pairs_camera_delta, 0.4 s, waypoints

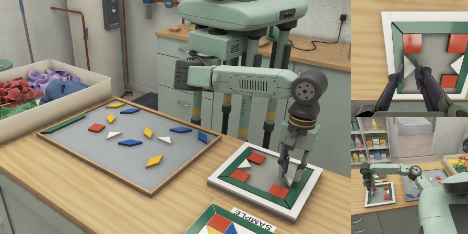R 308 148 856, -1 89 46, -80 -28 53, 26. Base. Camera 576, 1 -89 -46

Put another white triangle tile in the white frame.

position x=+0 y=+3 z=+2 grip=-3 | base forward=+0 left=+0 turn_left=+0.0
